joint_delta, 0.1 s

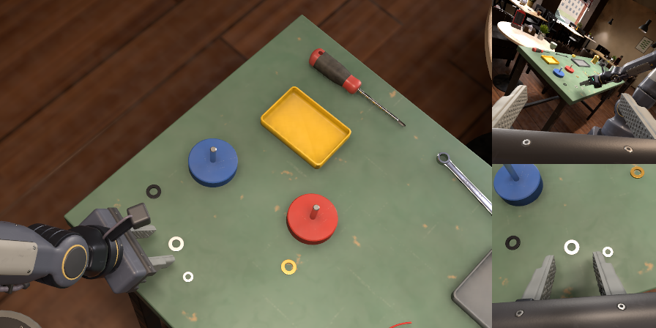R joints 67 -14 -8 143 119 6 41, 172 -505 54, 32 -50 -80, -84 -54 0, 44. L joints 21 30 19 85 54 90 94, 467 100 287, -17 -98 -7, -89 12 44, 110. Torso joints 462. Camera -174 -581 1086, 42 -5 -91, -1 -100 5

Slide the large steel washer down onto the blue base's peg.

R628557636472636529388500
